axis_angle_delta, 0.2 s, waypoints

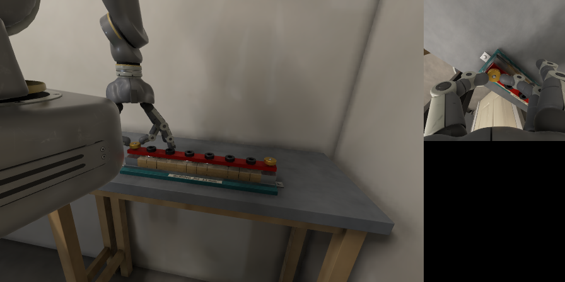R 368 147 72, 0 0 -100, 81 -58 0, 21, tips 0 -23 158, 30 94 176, 0 21 161, -30 95 176. Base. Camera 15 -262 268, 85 41 -33, 45 -89 5

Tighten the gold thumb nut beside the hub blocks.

position: 0.0 0.0 0.0; rotation: 0.00 0.00 1.00 1.5; gripper: 0.6; thumb: 0.0 0.2 -0.1; index: 0.0 0.0 0.0; middle: 0.0 -0.5 -0.2; ring: 0.0 0.0 0.0
base: 0.0 0.0 0.0
